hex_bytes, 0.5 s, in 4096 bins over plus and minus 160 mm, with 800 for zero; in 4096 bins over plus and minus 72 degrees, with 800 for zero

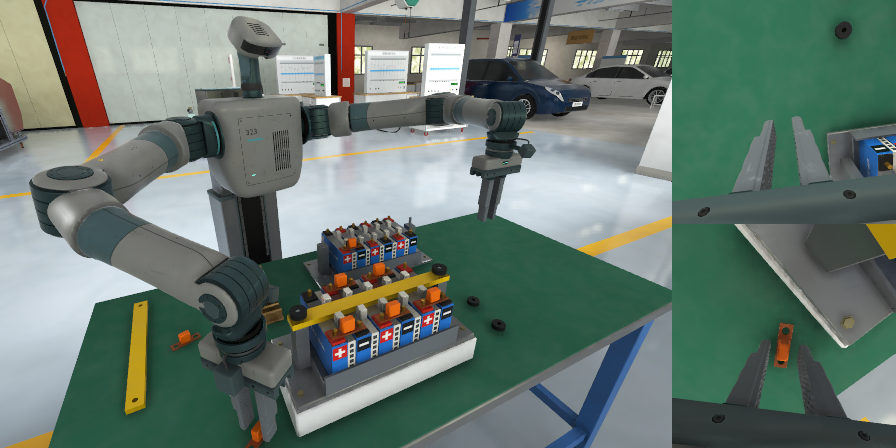R -132 505 338, 0 100 0, 90 0 -43, 34. L 407 361 823, 0 100 0, -91 0 -42, 21. Base. Camera 538, -1 42 91, 100 2 0

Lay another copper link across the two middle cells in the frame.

8027FC827800800800FBB800800800800800800D45800800800
